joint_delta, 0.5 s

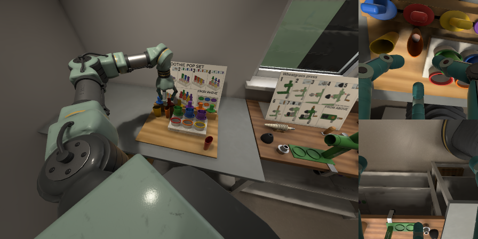R joints -1 126 -4 126 -83 78 96, 318 -411 257, 0 0 -100, 0 100 0, 142, tips 0 -82 147, 71 41 147, -71 41 147. L joints 97 72 -96 97 -123 110 -35, 448 468 160, 0 0 -100, 92 -40 0, 45, tips 0 30 146, 26 -15 147, -26 -15 146. Torso joints 356. Base. Head 41 47. Camera 84 52 590, 51 45 -74, 66 -75 0

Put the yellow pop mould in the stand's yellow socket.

R498500501499500500500500 L462567500459504456524501t500500500i500500500m500500500 B500500500
